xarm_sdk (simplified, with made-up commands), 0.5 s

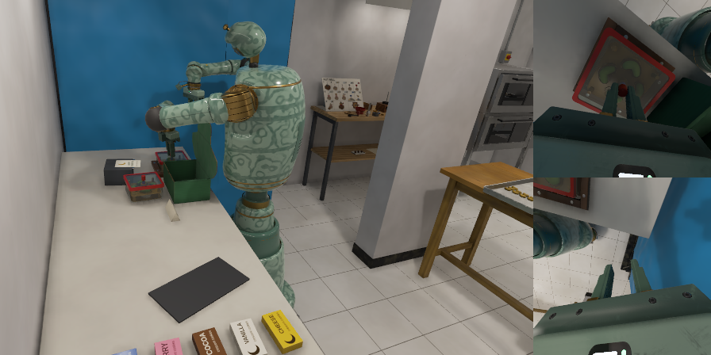R 422 -340 220, 1 0 -100, 88 -48 0, 31. L 431 -77 80, -8 -10 -99, -81 59 0, 15. Base. Camera -213 1455 715, 11 -91 -40, -98 -16 10
right.set_servo_cartesian([421.6, -339.6, 219.7, 179.7, -0.4, 61.3])
right.set_gripper_position(240)
left.set_servo_cartesian([430.6, -77.3, 80.0, -180.0, -7.4, -126.2])
left.set_gripper_position(116)
base.move(0.0, 0.0, 0.0)

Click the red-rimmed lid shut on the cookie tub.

right.set_servo_cartesian([421.8, -339.4, 219.5, 179.8, -0.3, 61.3])
left.set_servo_cartesian([431.6, -77.0, 85.6, -180.0, -7.5, -126.2])
left.set_gripper_position(77)
base.move(0.0, 0.2, 0.0)
